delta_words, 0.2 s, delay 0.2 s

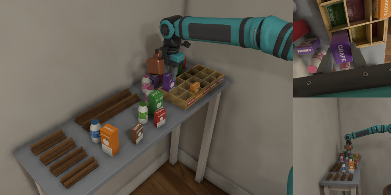R 104 581 977, 0 100 0, 73 0 -68, 37. Camera 685, 0 58 81, 100 0 0

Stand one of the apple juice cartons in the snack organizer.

R down 2 tipaway 0 open 11
